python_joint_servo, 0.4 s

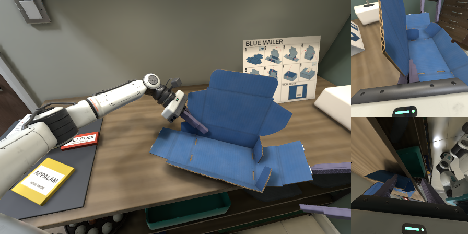R joints 66 77 -76 108 120 -57 101, 432 -226 62, 12 68 -72, -98 -3 -20, 84. L joints 62 33 -63 64 117 -69 -72, 571 67 44, 0 -82 -58, -100 -3 4, 2. Torso joints 357. Base. Head 20 42. Camera 148 29 473, 70 26 -67, 34 -94 0
right.servo_j([1.152, 1.335, -1.327, 1.880, 2.101, -0.994, 1.756])
right.gripper.move(0.084)
left.servo_j([1.089, 0.571, -1.100, 1.122, 2.037, -1.197, -1.249])
left.gripper.move(0.002)
torso.move(0.357)
base.move(0.000, 0.000, 0.000)
head.move(0.351, 0.732)

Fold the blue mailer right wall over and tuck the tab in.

right.servo_j([1.246, 1.337, -1.389, 2.132, 1.611, -0.830, 2.118])
left.servo_j([1.060, 0.608, -1.115, 1.252, 1.975, -1.046, -1.107])
left.gripper.move(0.000)
